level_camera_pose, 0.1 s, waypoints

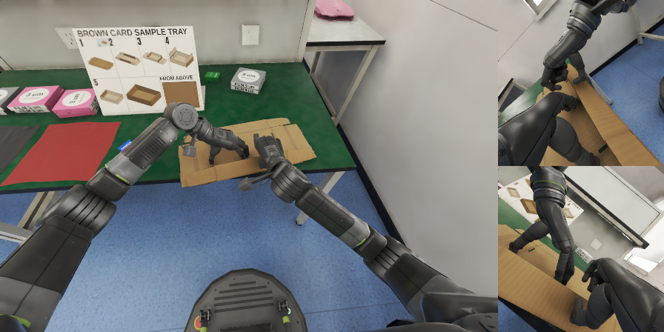R 38 488 397, -13 85 50, -22 -52 83, 19, tips 16 24 105, 17 71 108, 6 44 74, -10 40 66, -21 39 60. L -62 514 388, 3 100 2, -99 3 -14, 96, tips 15 12 122, 21 -106 124, 4 -106 125, -13 -107 122, -28 -104 102. Base. Head -6 46. Camera 529, 1 82 58, 100 -2 0
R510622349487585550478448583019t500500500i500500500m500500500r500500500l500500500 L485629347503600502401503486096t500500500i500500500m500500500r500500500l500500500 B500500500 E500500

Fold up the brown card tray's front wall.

R509623351487586550477449583017t500502502i500499499m500501500 L484632347503600500401503486089t501495501m501506502 E499500
